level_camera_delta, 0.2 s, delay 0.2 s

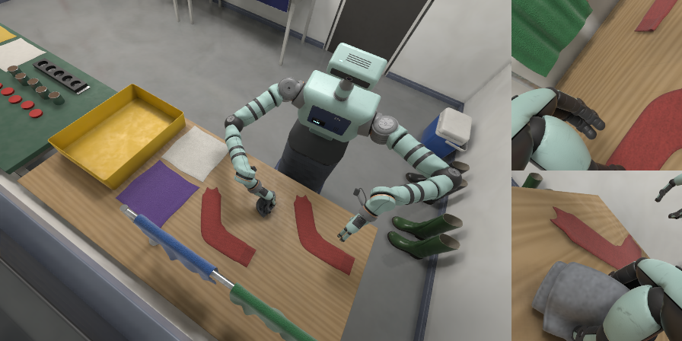R 152 1003 447, 13 99 -6, 88 -14 -45, 22, tips 13 23 104, 18 57 105, 4 58 105. L 437 881 278, 0 100 0, 67 0 74, 40, tips 13 -13 104, 18 -66 106, 3 -66 106. Base. Camera 1832, 8 85 52, 100 -10 0

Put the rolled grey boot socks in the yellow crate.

R497468501500505500498t500501500i500499500m500498499 L500500500t500501500i500501500m500500500 B500500500
